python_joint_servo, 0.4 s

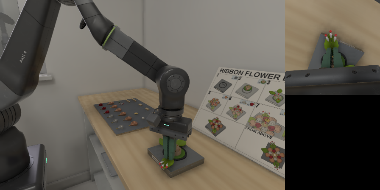R joints 22 43 83 0 54 129, 517 -257 41, 0 0 -100, -49 87 0, 5. Torso joints 384. Base. Camera 247 -601 346, 45 85 -27, 88 -47 -1
arm.servo_j([0.389, 0.743, 1.445, 0.003, 0.950, 2.244])
arm.gripper.move(0.005)
torso.move(0.384)
base.move(0.000, 0.000, 0.000)

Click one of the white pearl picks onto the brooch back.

arm.servo_j([0.389, 0.743, 1.443, 0.002, 0.954, 2.245])
arm.gripper.move(0.020)
